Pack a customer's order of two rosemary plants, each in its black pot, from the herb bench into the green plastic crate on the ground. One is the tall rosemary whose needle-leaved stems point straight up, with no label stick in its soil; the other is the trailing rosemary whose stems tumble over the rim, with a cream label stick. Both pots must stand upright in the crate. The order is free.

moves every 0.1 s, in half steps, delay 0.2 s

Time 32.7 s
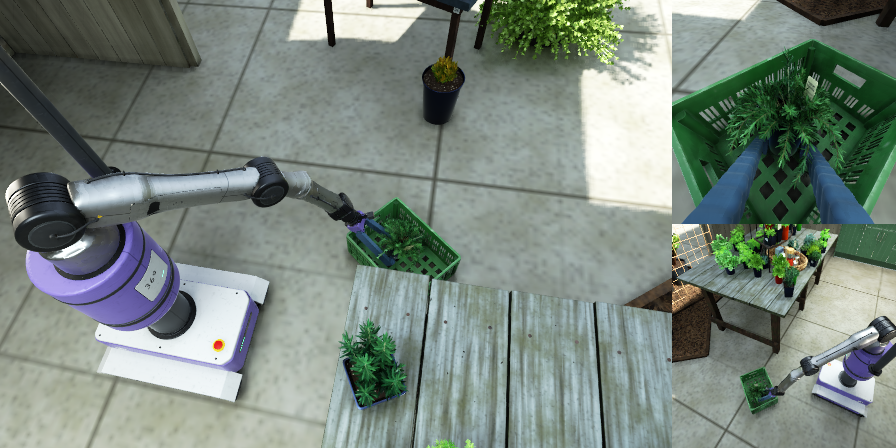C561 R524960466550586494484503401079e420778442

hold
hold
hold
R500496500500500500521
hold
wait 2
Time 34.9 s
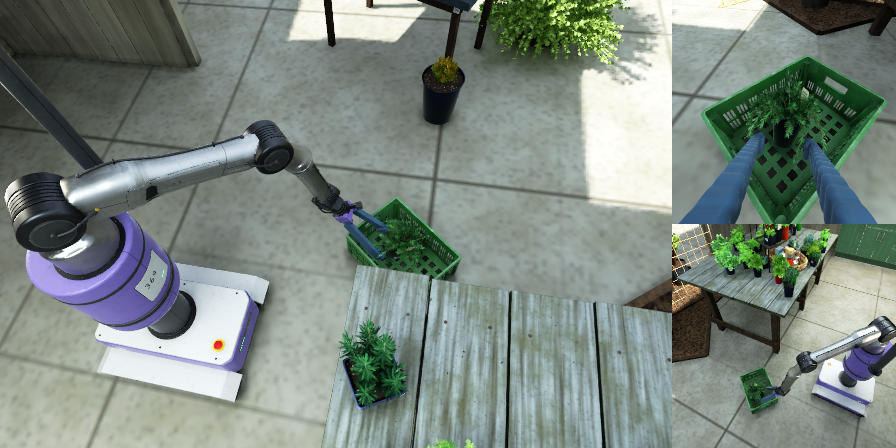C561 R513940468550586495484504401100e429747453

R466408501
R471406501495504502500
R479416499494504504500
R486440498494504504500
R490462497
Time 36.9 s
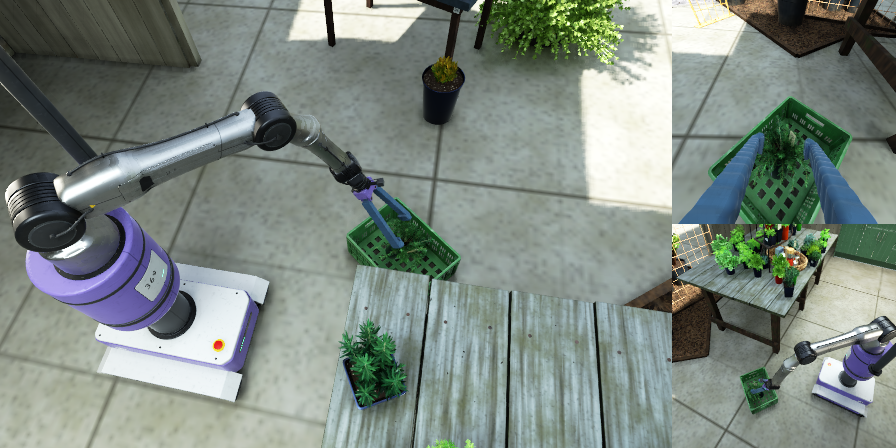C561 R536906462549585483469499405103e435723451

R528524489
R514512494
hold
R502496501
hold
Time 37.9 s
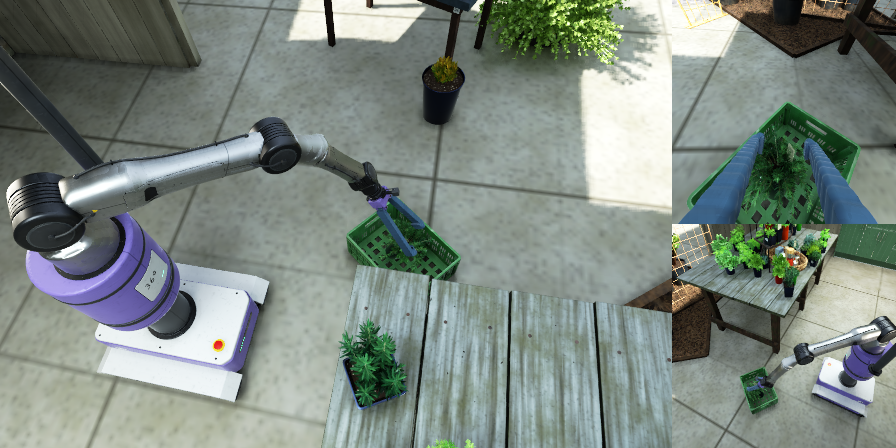C561 R547913457550585483467500406103e436737445

R467518513
R467518513
R467516513
R464514514
R466510515
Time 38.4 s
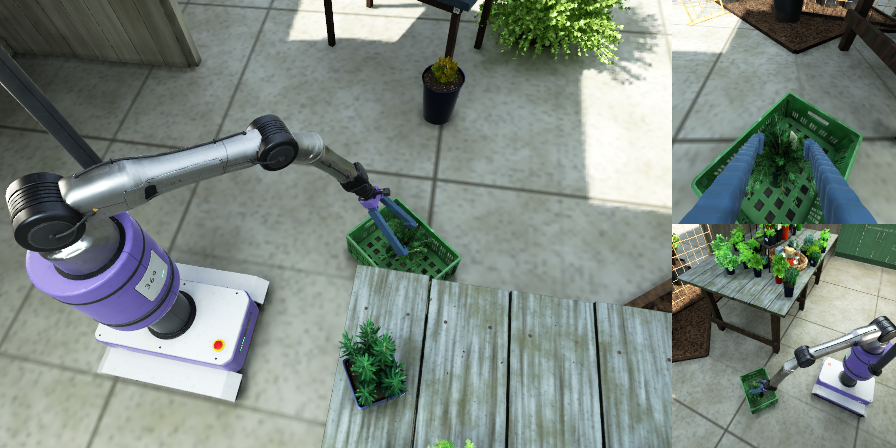C561 R539919461550585483467500406103e433739449

R468506516
R468502516
R466500515500500500500
R467500513
R467496513
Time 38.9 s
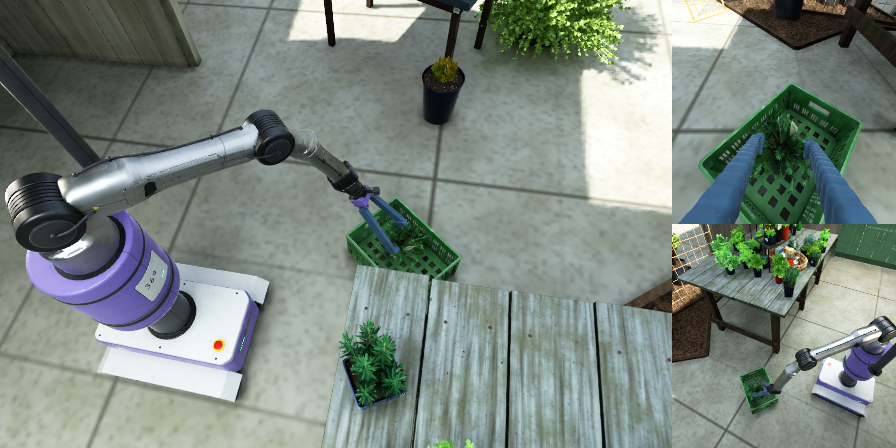C561 R530922465550585483467500406103e431739454

R464484516500498500500
R462472519500496500500
R458458518500496500500
R456448517499494502500
R454442518499492502500
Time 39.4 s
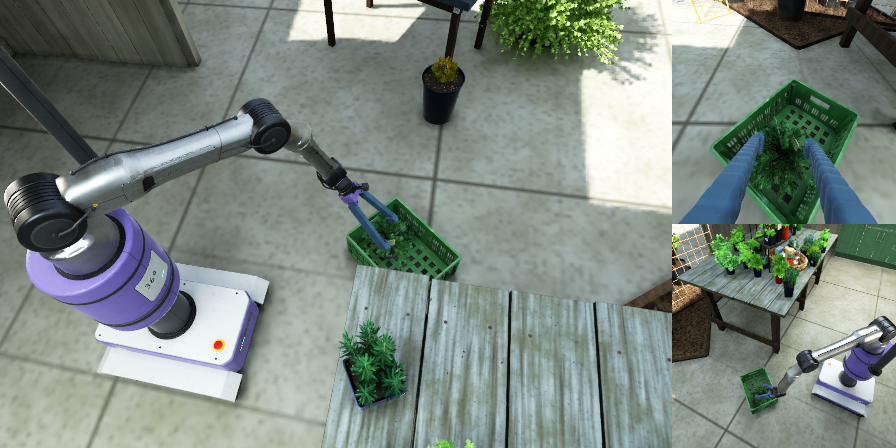C561 R520919470551584483469500405103e428733460

R456444517499494502500
R466456510499496502500
R479468508
R489484504
R496492500
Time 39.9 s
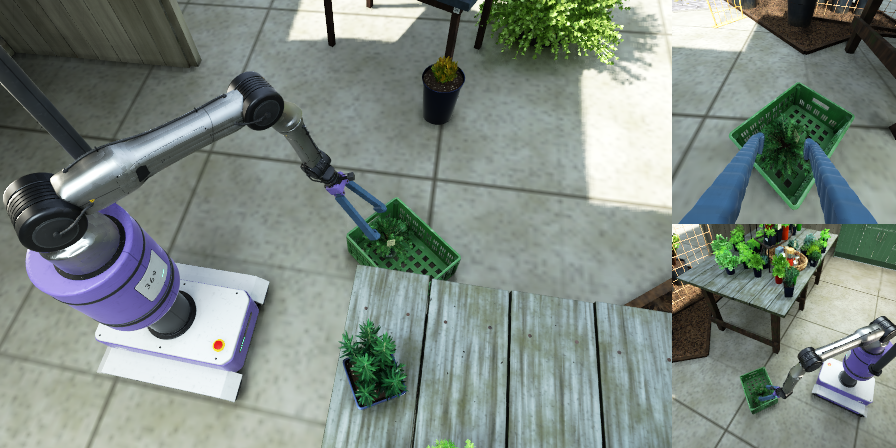C561 R509906474552584487475501403103e426715466

R498498499499500502500
hold
R499494497
R498486490500502500500
R497472483500504500503
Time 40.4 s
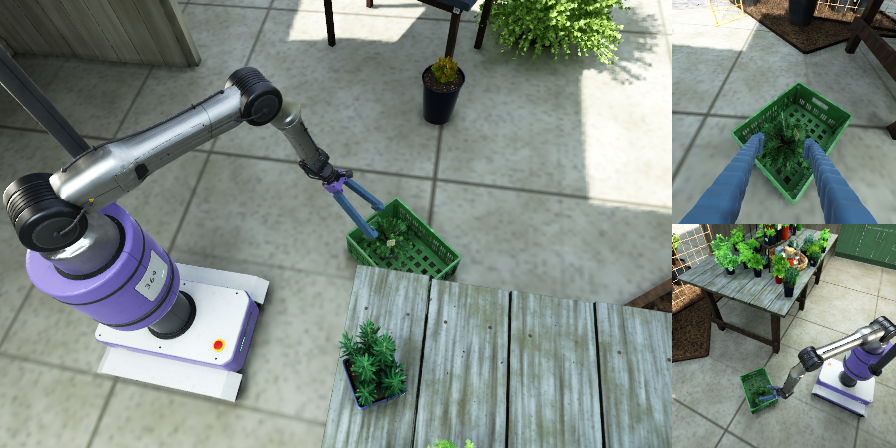C561 R508905475552585487475500403103e425713467

R494450471500506500500
R490428455498510499500
R487414443498514499500
R486408438497516501500
R486404436497516501500
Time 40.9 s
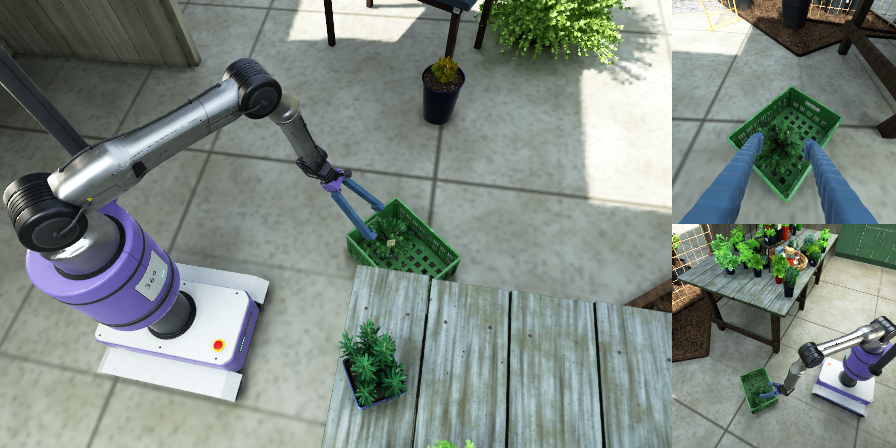C561 R506895468552584485471501404106e427702465

R486404436497516501503
R486404436497516501500
R486404436497516501500
R486406436495516502500
R486406438495516502503
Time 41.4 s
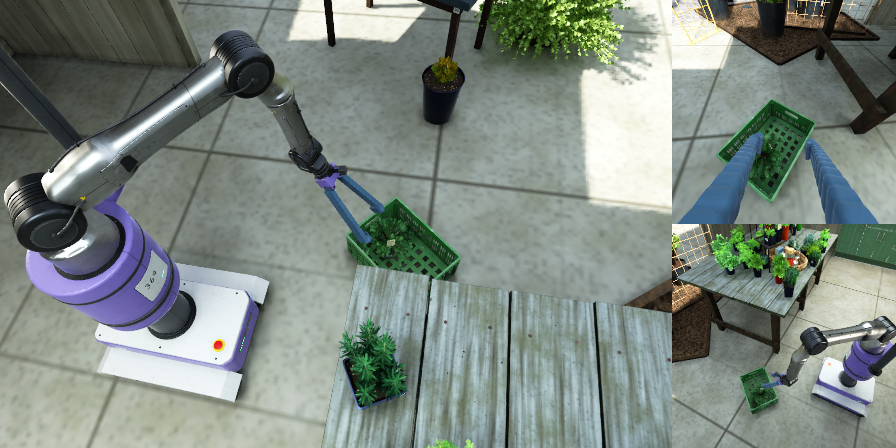C561 R503870452550584479459502409109e427676458

R486404438496516500500
R486404436497516501500
R487404438497516501500
R487404438496516500500
R486404438496516500500
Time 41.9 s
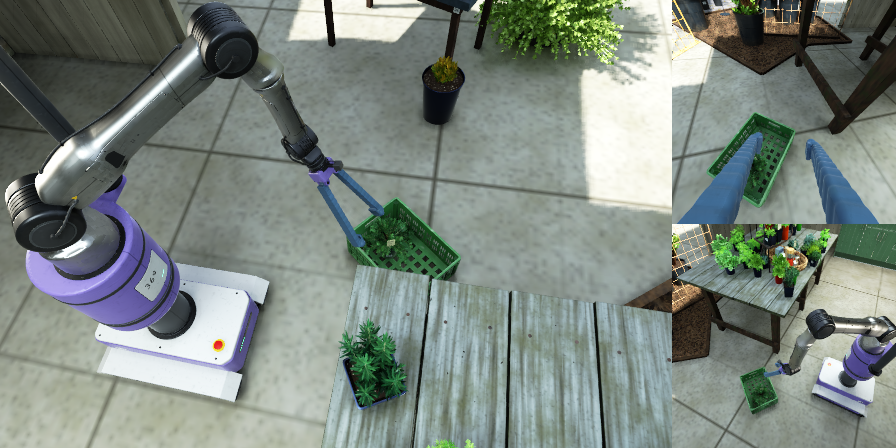C561 R499844435547584473448502415112e424652448

R486404438497518501504
R487404438497516501500
R487406438495516502500
R486404438495516502500
R487404440497516501503
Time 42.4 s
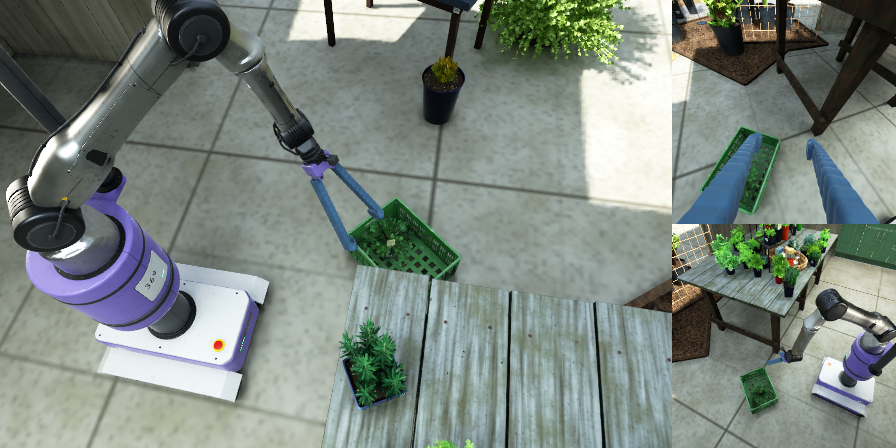C561 R496819419543584467437502422116e417629436

R487404440497516501500
R487404440497516501500
R487404440497516501500
R489404439497514501500
R489404439496514500500
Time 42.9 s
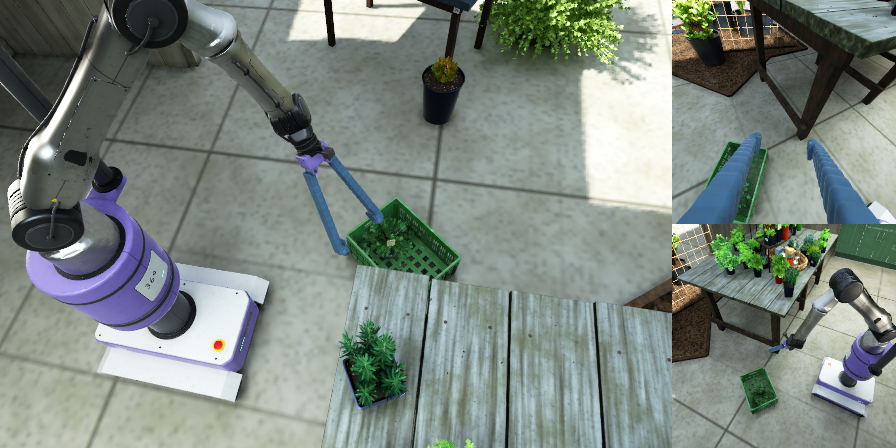C561 R492793402538584461427501432119e406609422

R490406438496514500503
R490406438497514501500
R492406434497514501500
R494408433496514500500
R496410434496514500500
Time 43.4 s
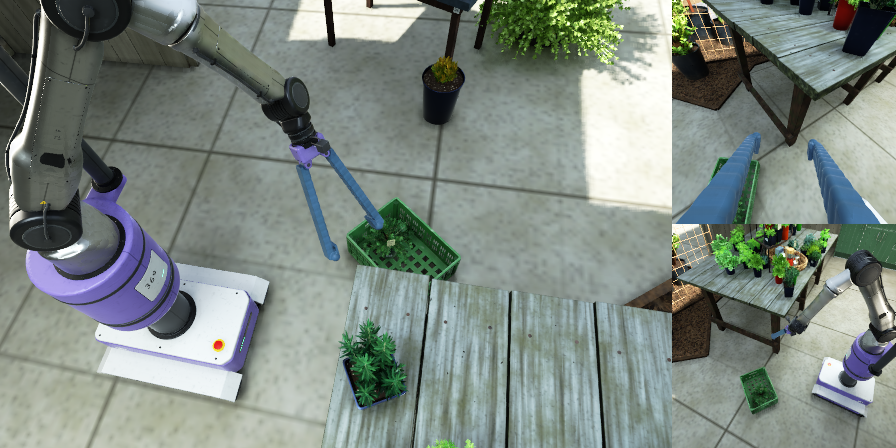C561 R490768385533584456420501441122e392594409

R494410433497514501500
R495408431497512501503
R498410430496512500500
R501412429496512500500
R498414430496510500500
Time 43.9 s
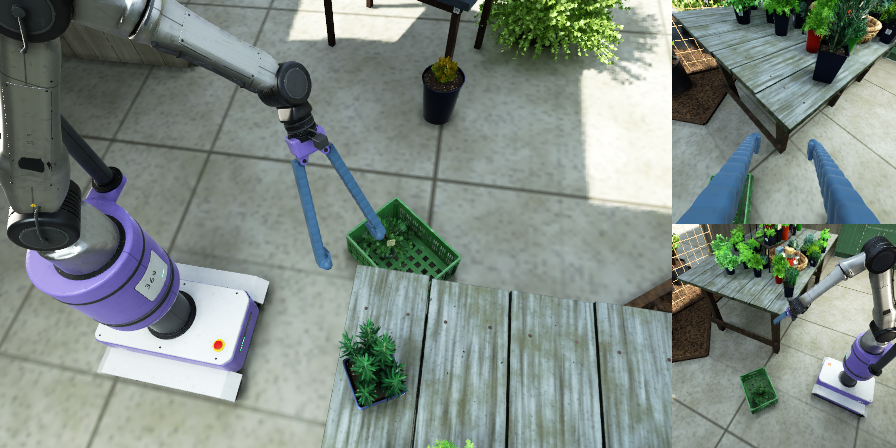C561 R488744367528584453413501450122e380584397

R499412428496510498500
R502412428496510498500
R502416426496510500500
R502416426496510500500
R502416426496510500500
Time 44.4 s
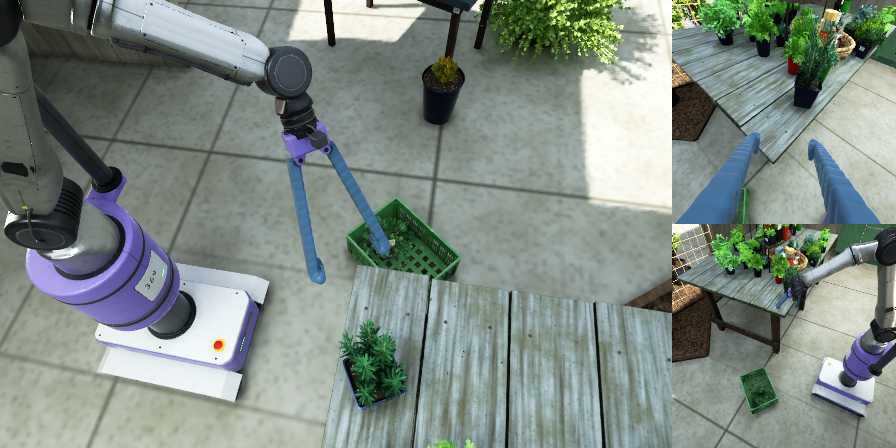C561 R488720347524583450409501458125e370578387

R503416424496510500500
R508420424495510497500
R508426424495508497500
R507442426496506500500
R510476427496506500500
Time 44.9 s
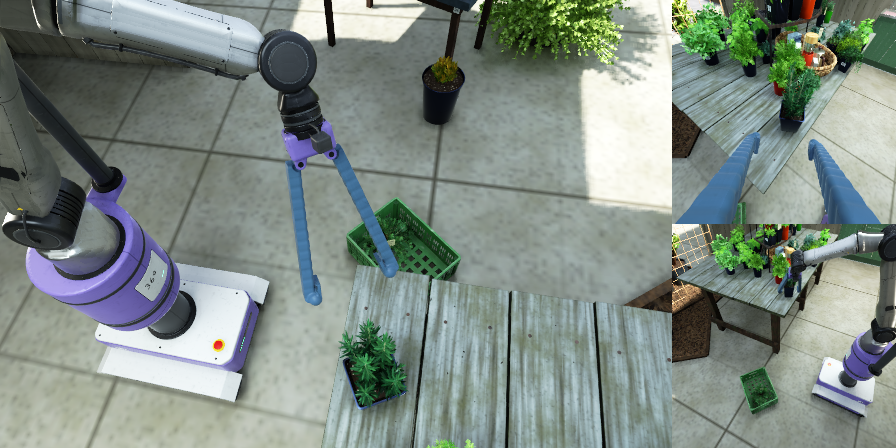C561 R490698326519583448406500467125e367576380

R513508435
R510522456
R505520476
R501510489
hold
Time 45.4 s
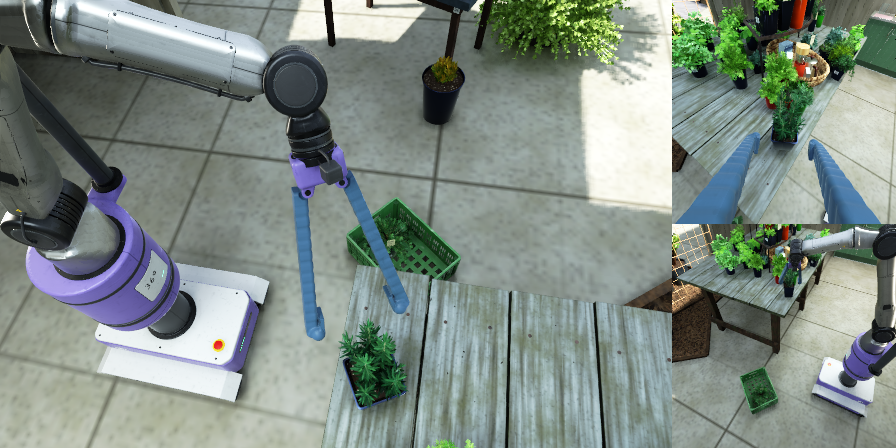C561 R493694308517583446404500470125e371578374

hold
hold
hold
hold
R497498501
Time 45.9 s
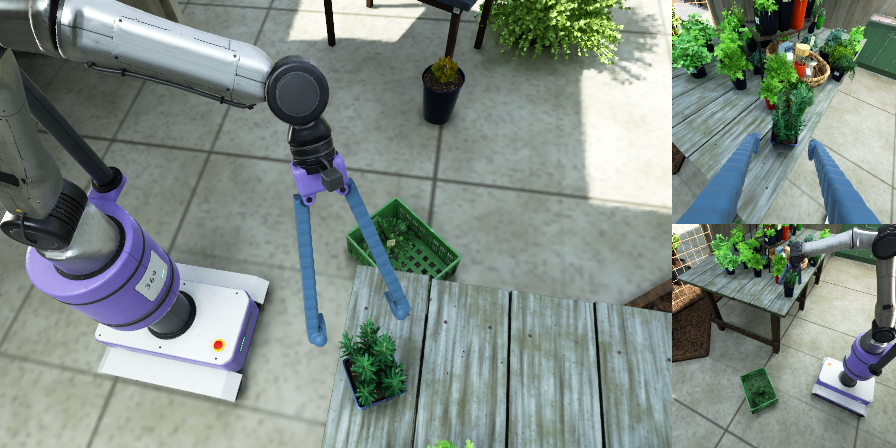C561 R493695307517582445405500470125e372579374

R496498500
hold
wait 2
R501506494
R502520483502500501500
R508542466504498502500
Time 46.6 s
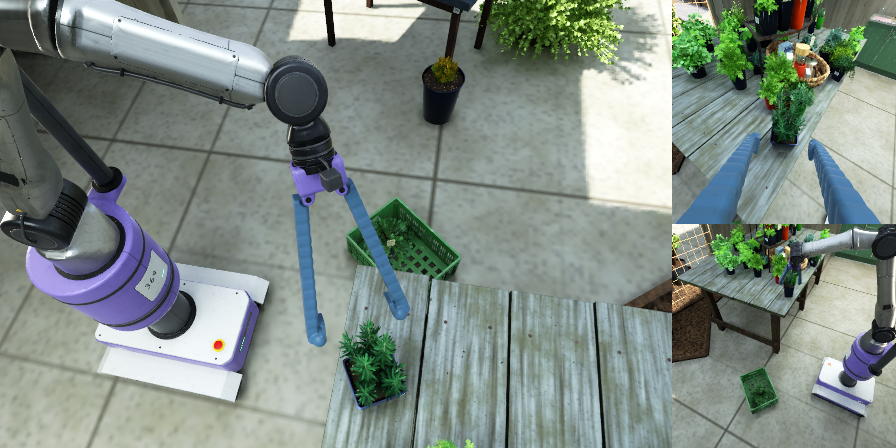C561 R493696307517582445405500470125e371578374

R511556454506496501500
R511558454506498501500
R510552460504498500500
R511548468
R508544469
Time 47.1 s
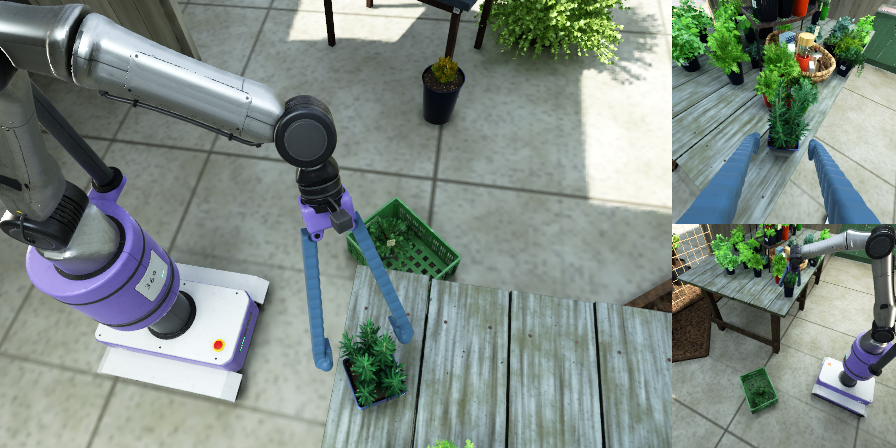C561 R495708298516584449405500469125e377582369

R508544470
R509544473
R506536478
R503524484
R499510493
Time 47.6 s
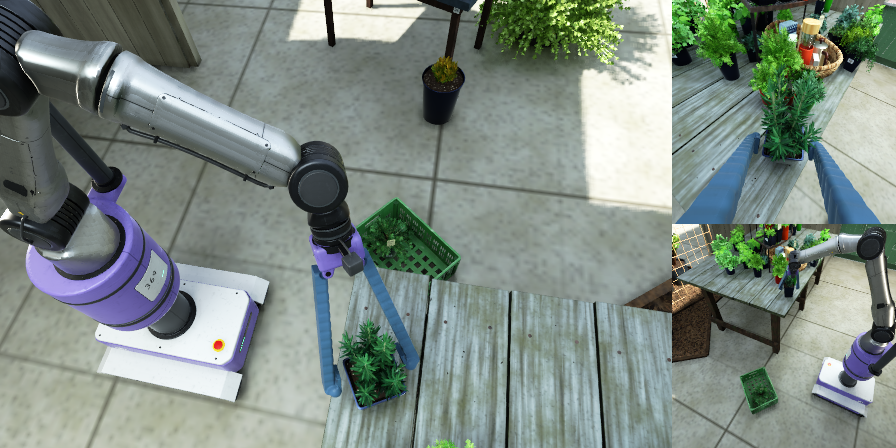C561 R498721289516585450405500469125e385586363

hold
hold
R500496500500500500462
hold
hold
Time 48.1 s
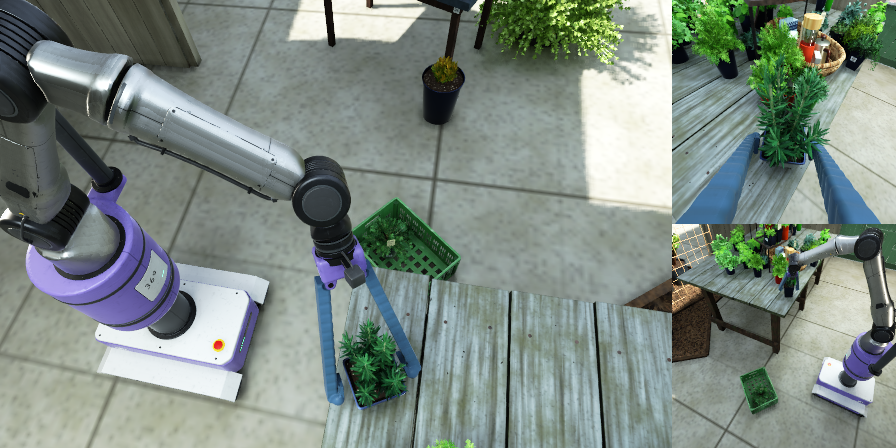C561 R499725287517585450405500468125e386588362

hold
R497496501
hold
hold
hold
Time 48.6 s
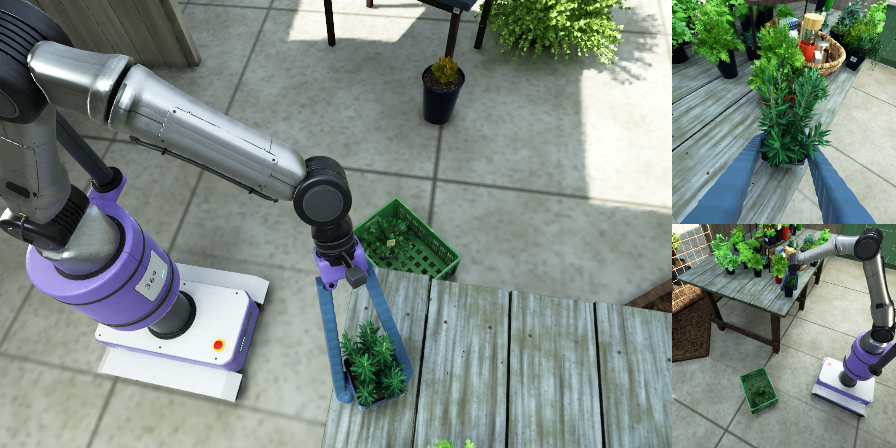C561 R499725287517585450405500468091e387588362

R497484501500500500494
R496468503
R496440513
R495420529
R502418552498498499500
R509434573500496500500
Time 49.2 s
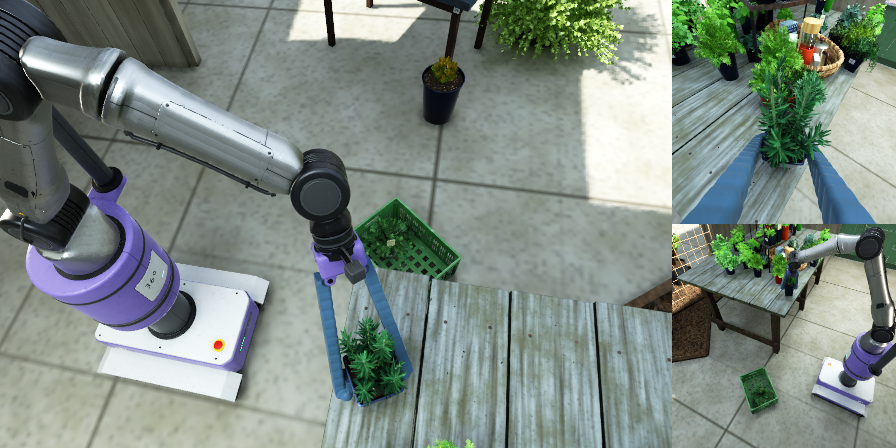C561 R499720288517585450405500468089e384586363

R518452591500494500500
R523468600500492500500
R527482602500492500500
R528486604502492501500
R528490604503492499500
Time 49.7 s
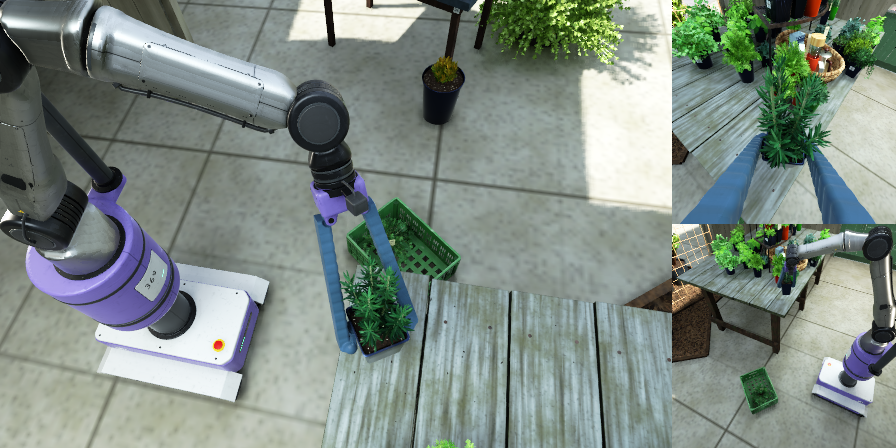C561 R502705309519584450407500464089e379583373

R529496605503490499500
R528500604503490499500
R528506602503490499500
R528514602503488499500
R529522601502488501500
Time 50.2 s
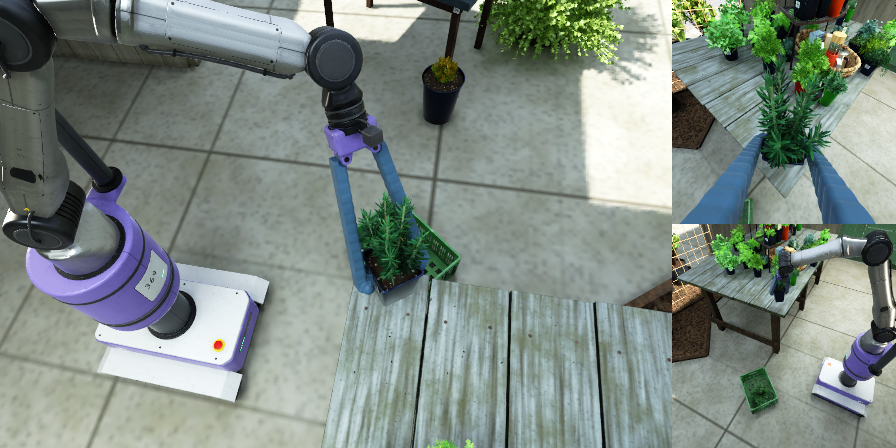C561 R510704337523584451410500457089e383584383

R527530595502488501500
R528538593503486499500
R524548589503486499500
R524558585503486499500
R524568574503486499500
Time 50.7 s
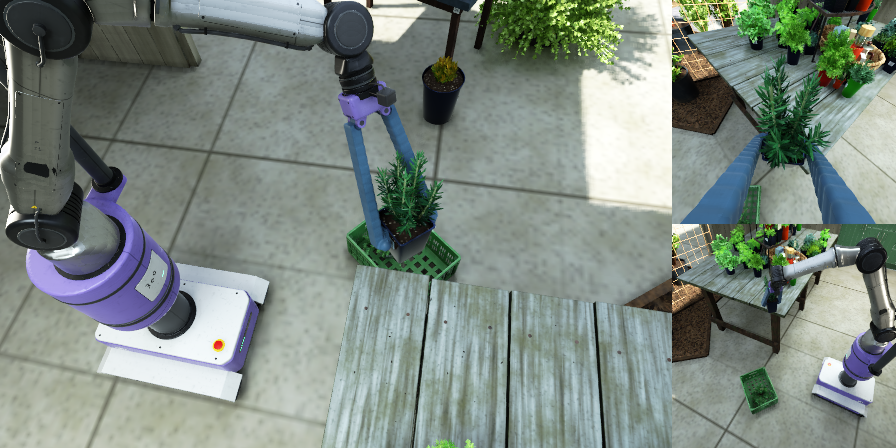C561 R519712364527584454415499448089e389589394

R520574565503486499500
R517582557503486499500
R516588550503486499500
R513592542502486501500
R512594535502486501500
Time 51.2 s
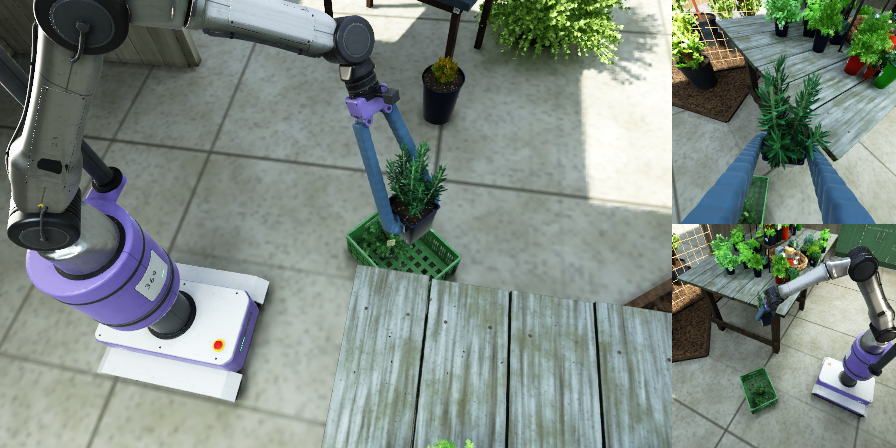C561 R526733384533584458422500437089e397595403

R510598529502488501500
R511598523503488499500
R509598522503488499500
R508598521502488501500
R508598521502488501500
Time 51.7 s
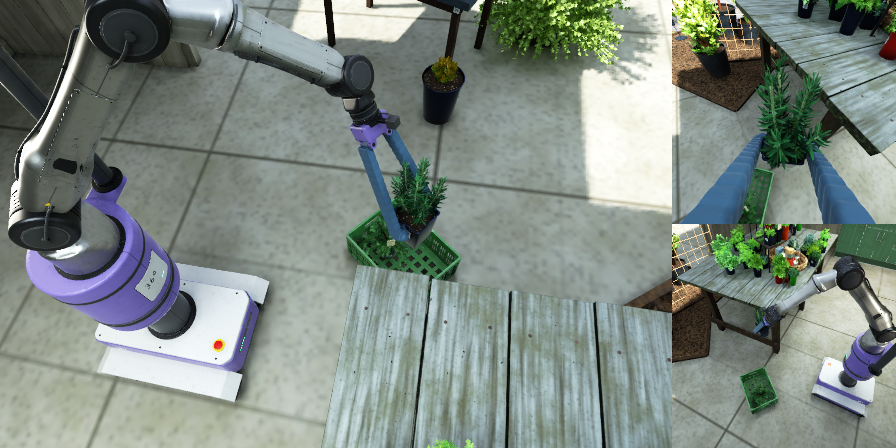C561 R530761393538585462430500429089e407606408

R509598522502488501500
R510598525501488498500
R512598526501488498500
R510596525500488500500
R512594526502490501500
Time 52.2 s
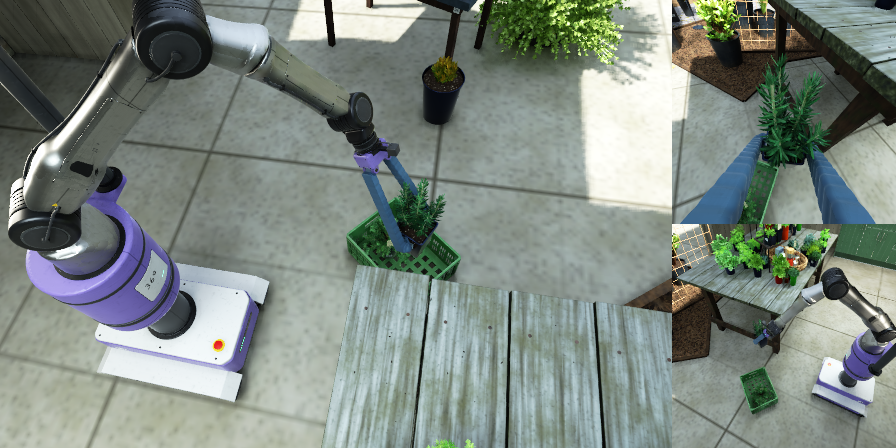C561 R533789400541585467438500421089e419620413

R513596528501490498500
R513598528501488498500
R512596530501488498500
R515594529503488499500
R515594529501490498500
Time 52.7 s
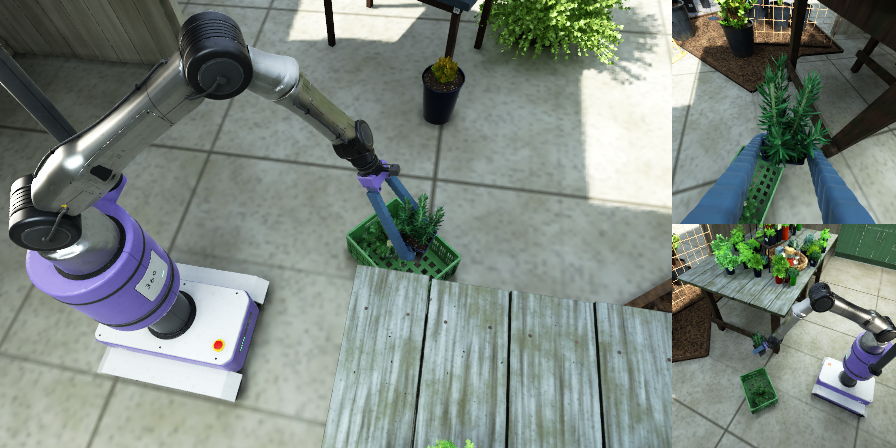C561 R537818407544585471446499416089e431639418

R517594530501490498500
R516594532501488498500
R516592532501488498500
R518592535501490498500
R518592535501490498500
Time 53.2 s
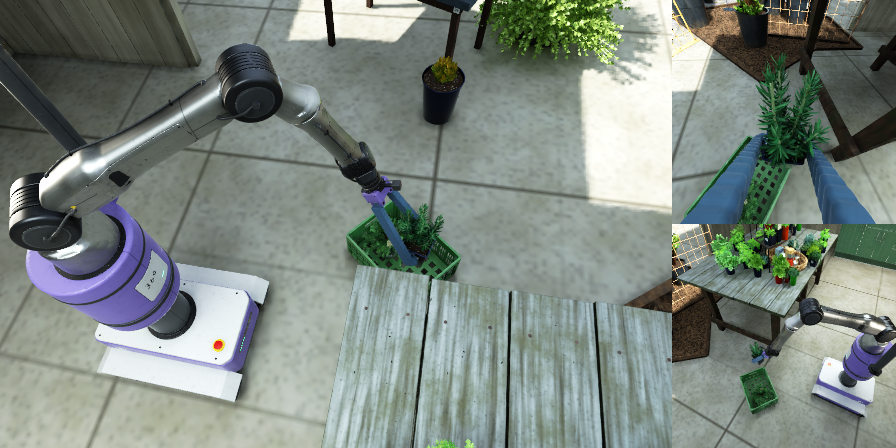C561 R541846416546585476455499411089e440662423

R520592536502490496500
R520592536502490496500
R518594531501490498500
R516594523501492498500
R514588518502494496500
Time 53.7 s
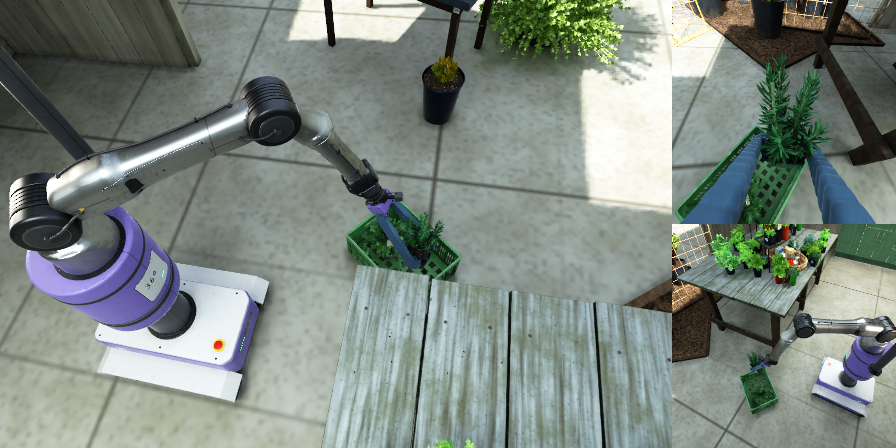C561 R545874425548586480463499407089e445689428

R510576511
R506554505
R504530502
R502508501
hold
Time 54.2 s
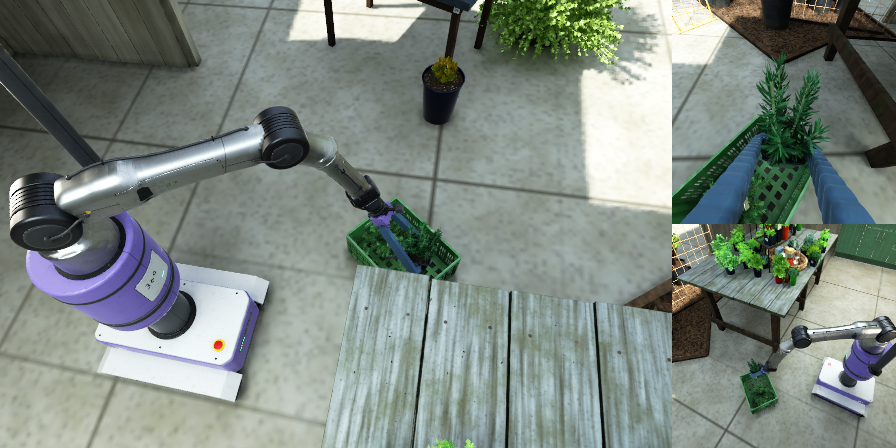C561 R547898429549585482466499406089e446713430

hold
R500494500
R500494500
R500500500
R500510500
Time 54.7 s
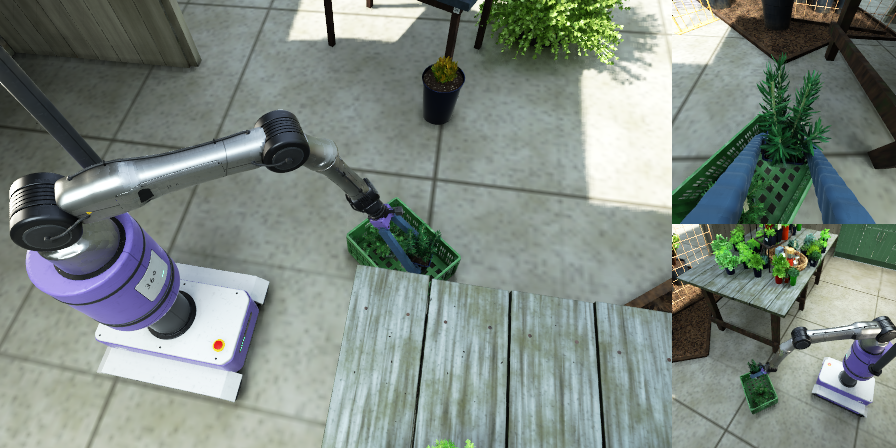C561 R547900430549585482467500406089e446715430

R502532501500498500500
R503556504
R503574504
R503580504501500498500
R504578502
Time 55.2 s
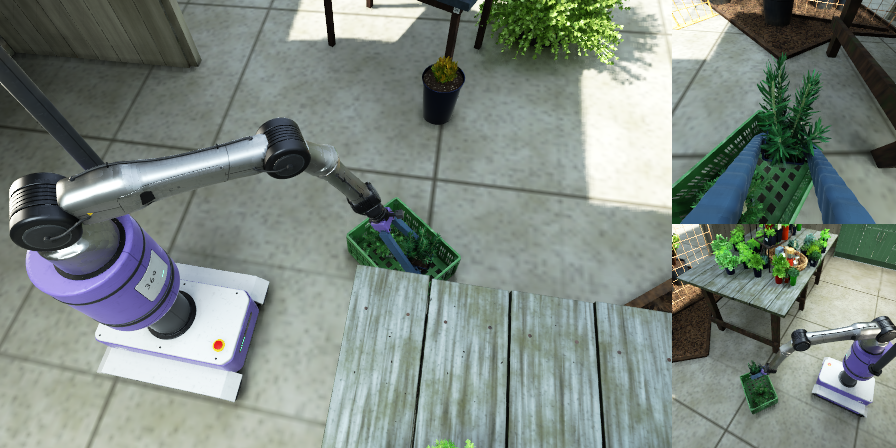C561 R548908430548586482467499406089e446724429

R504574502
R505570503
R505570503
R504564502
R504552502
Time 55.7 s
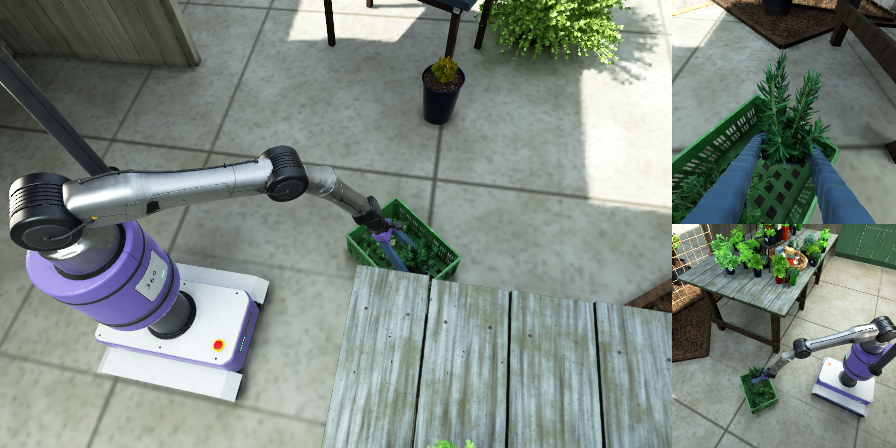C561 R548930430548586482466499406089e441750427

R504536502
R504524502501498498500
R502516501
R502510501
R502506501
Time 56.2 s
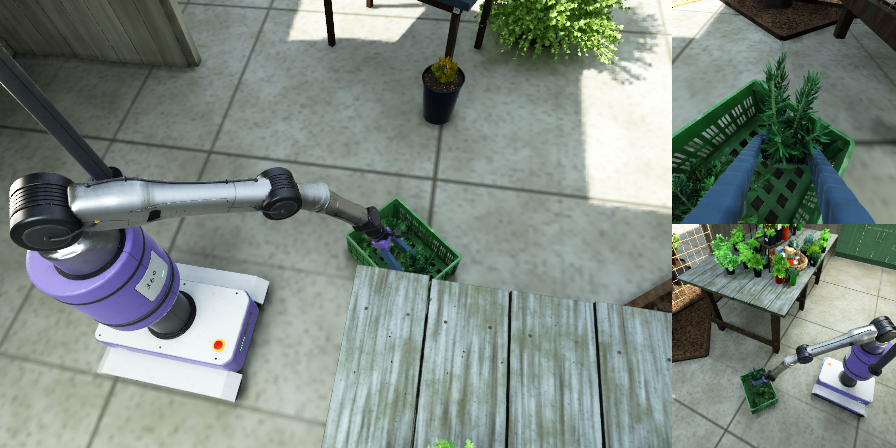C561 R548944430548586482467499406089e434769425

hold
R500496500
hold
hold
R498498499500500500519
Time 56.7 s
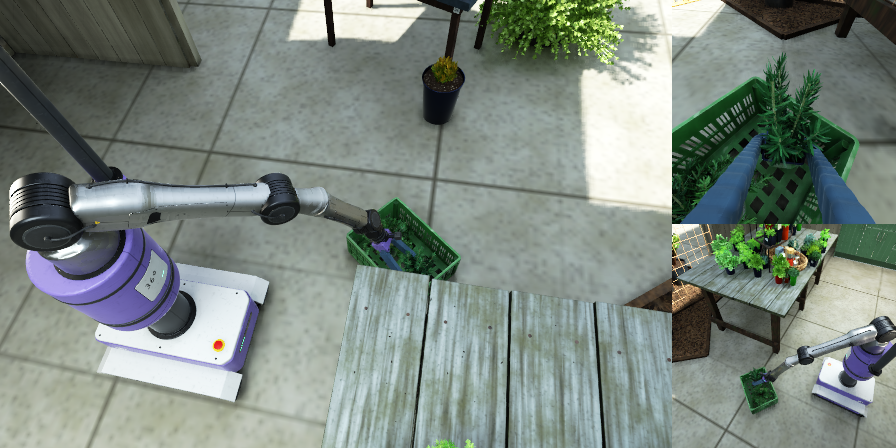C561 R548947430549586483467500406089e432773424

hold
hold
hold
R497490501
R492480503
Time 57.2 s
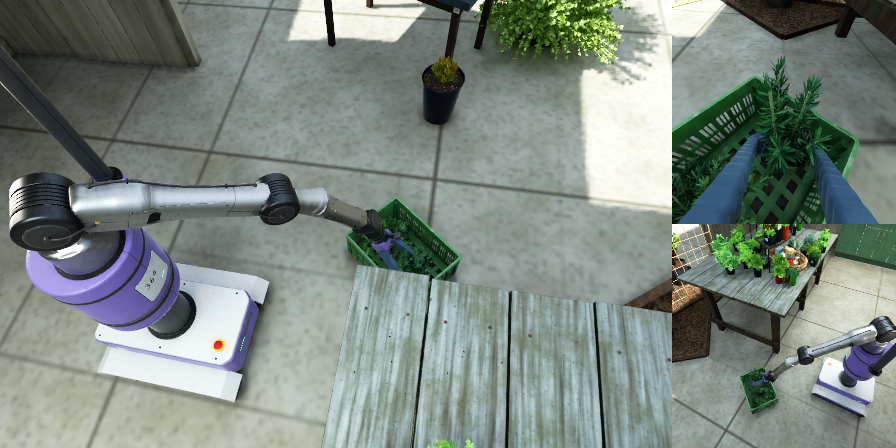C561 R548947430549586483467500405108e432773424

R482464505
R472446509
R463432513
R454418513
R450408512
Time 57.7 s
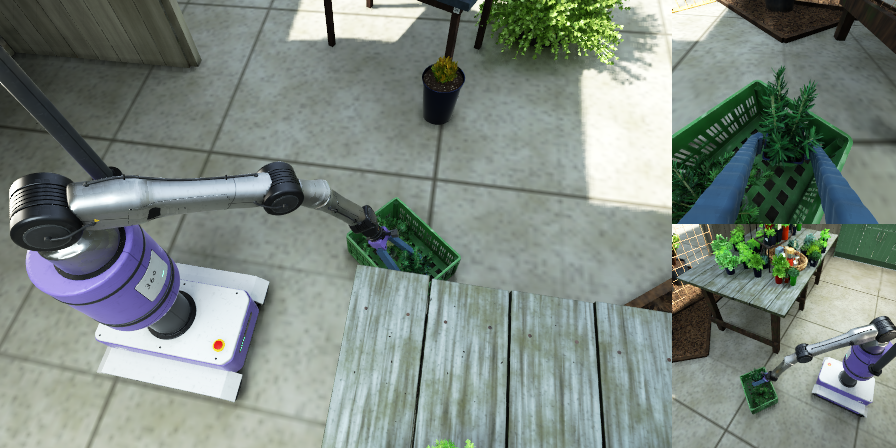C561 R545941432550585484468501405108e437760427

R451402510500504504500
R454400509499506506500
R459396507497506505500
R465394503497508507500
R471392501498510508500
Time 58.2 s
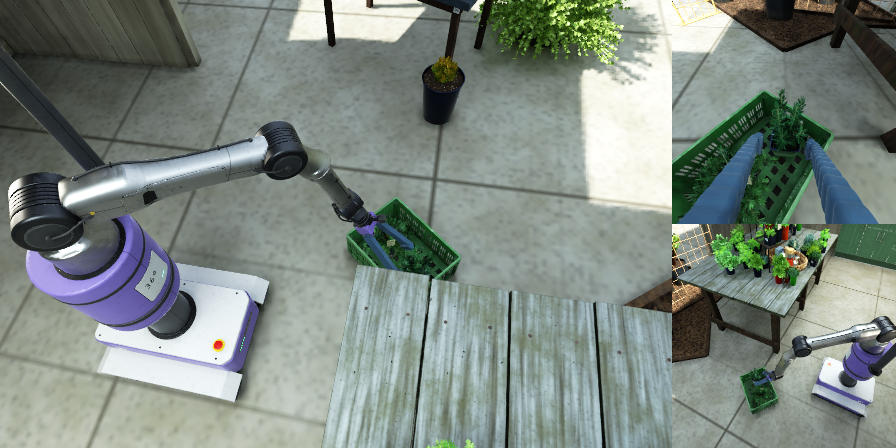C561 R534917436550585485467502406108e442727436

R473394505499510506500
R476402504497508505500
R479416503497508505500
R482440500
R489462499498504504500
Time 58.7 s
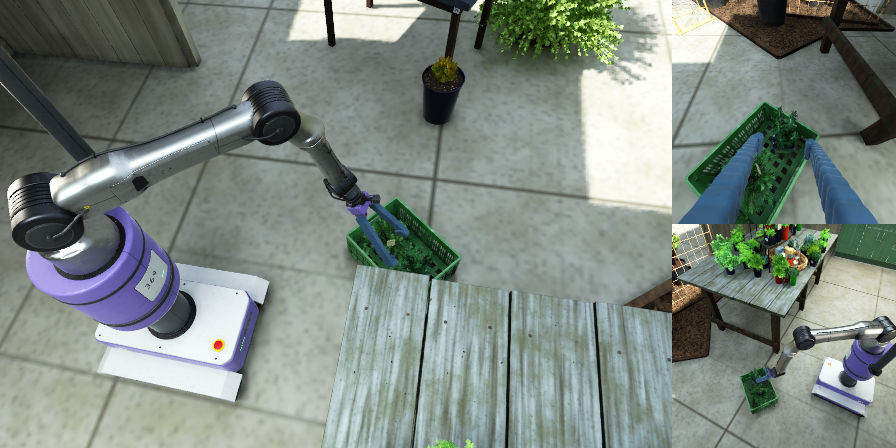C561 R526890439547587482462501408108e441698440

hold
R498492499
R498496499
hold
hold
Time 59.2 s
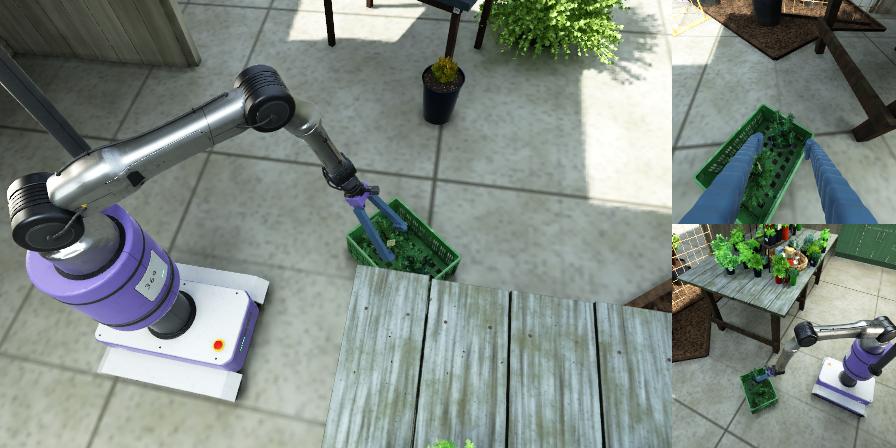C561 R524882439544588480459500409108e440689441

hold
hold
hold
hold
hold
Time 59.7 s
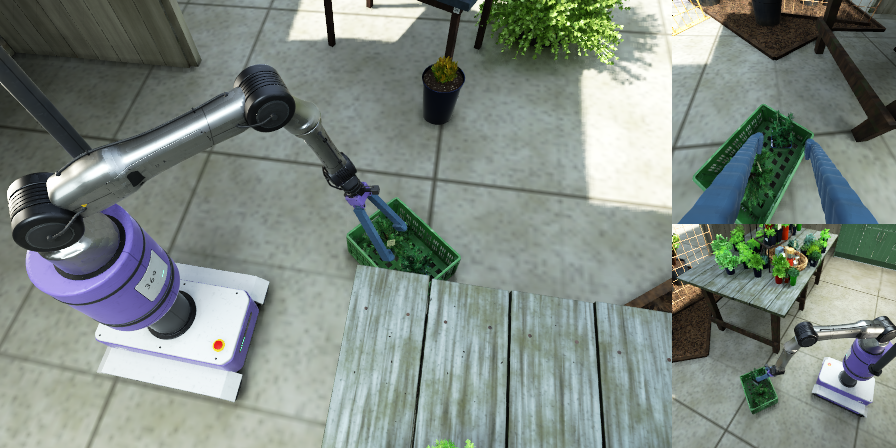C561 R524882439544588480459500409108e440689441

hold
hold
hold
hold
hold
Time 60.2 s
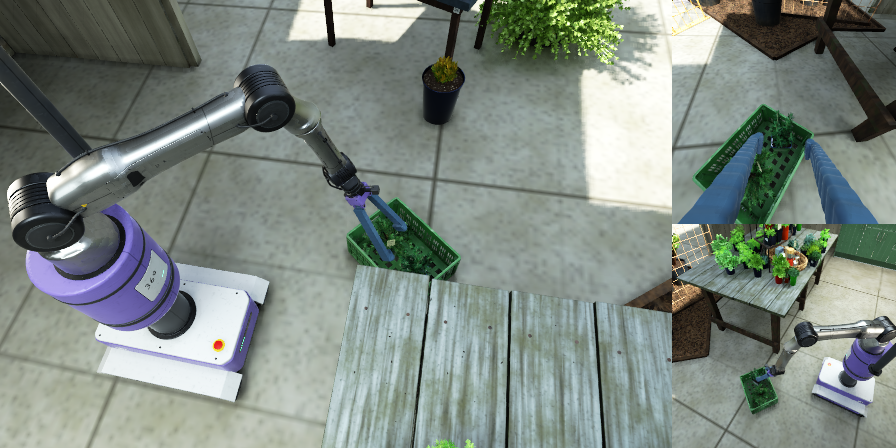C561 R524882439544588480459500409108e440689441

done
